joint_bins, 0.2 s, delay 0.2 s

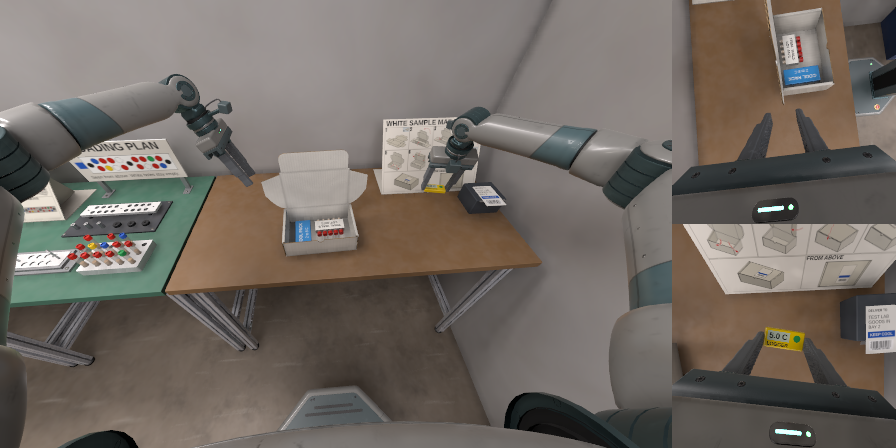R joints 91 48 -99 78 82 -71 44, 754 -410 139, 24 -5 -97, -20 -98 0, 73. L joints 97 37 -99 68 116 -77 -59, 742 228 222, -1 -38 -93, -100 -5 3, 44. Torso joints 803. Base. Head -4 47. Camera 136 -6 647, 67 -5 -74, -7 -100 0

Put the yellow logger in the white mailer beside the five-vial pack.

129 117 127 148 124 125 149 130 128 128 128 128 128 128 128 89 128 128 128 128 128 128
